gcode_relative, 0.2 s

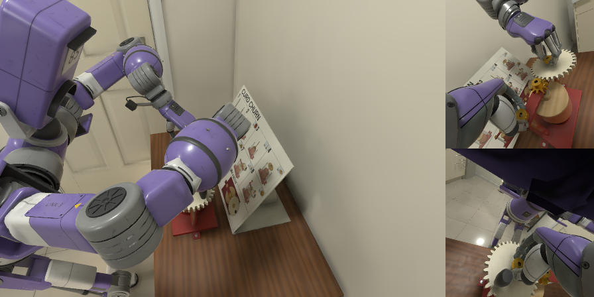R 436 -124 205, 1 -1 -100, -94 34 -1, 19, tips 15 28 124, 24 61 125, 6 63 125, -10 43 55. L 436 49 195, 0 1 -100, -83 55 1, 19, tips 16 -28 124, 24 -63 125, 5 -61 125, -10 -43 55. Base. Camera 431 -579 740, 15 72 -68, 98 -21 0

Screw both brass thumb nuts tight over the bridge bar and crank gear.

T1 G91 G1 X-0.4 Y-0.5 Z1.0 A0.2 B-0.3 C-22.7 S3.5
T1 M100 (thumb) -0.5 2.8 -2.0
T1 M100 (index) -0.1 -1.6 -0.8
T1 M100 (middle) -0.4 -0.9 -1.0
T2 G91 G1 X-0.4 Y0.7 Z0.7 A-0.2 B-0.1 C-22.6 S3.9
T2 M100 (thumb) 0.6 0.9 0.9
T2 M100 (index) 0.1 -0.2 1.0
